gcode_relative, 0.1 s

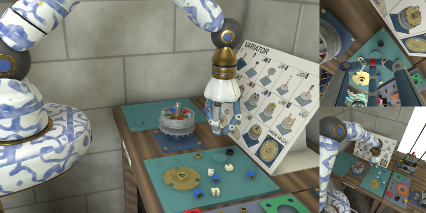R 558 -77 895, 0 -1 -100, 30 -95 1, 9, tips 0 -15 146, 12 8 146, -7 4 145. Base. Camera 205 -702 1265, 26 88 -40, 96 -29 0

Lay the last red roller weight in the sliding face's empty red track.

G91 G1 X-10.4 Y15.6 Z15.0 A0.0 B0.0 C-7.7 S0.0
M100 (index) -1.0 -0.6 -0.5
